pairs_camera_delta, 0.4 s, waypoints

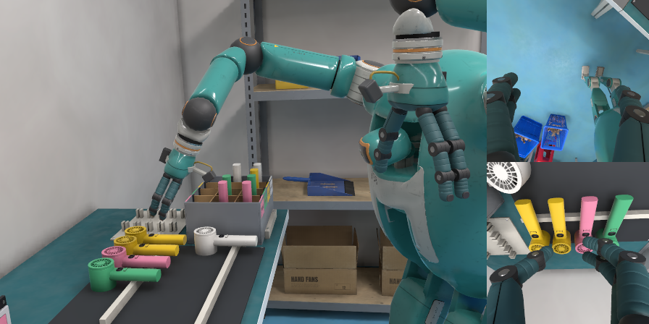R -182 103 1156, -38 88 30, -17 25 -95, 39, tips 0 -28 145, 12 28 147, -12 28 147. L 227 16 676, 5 97 23, -34 -20 92, 126, tips 0 75 145, 12 -74 147, -12 -74 147. Base. Camera 497, -5 -97 -23

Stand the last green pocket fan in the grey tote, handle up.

R: position x=-22 y=+43 z=-59 rotation rx=+3.2 ry=-4.3 rz=+16.1 grip=-1 thumb thumb_x=+0 thumb_y=-1 thumb_z=+0 index index_x=+0 index_y=+0 index_z=+0 middle middle_x=+0 middle_y=+0 middle_z=+0 | L: position x=+0 y=+0 z=+0 rotation rx=+0.1 ry=+0.0 rz=+0.0 | base forward=+0 left=+0 turn_left=+0.0
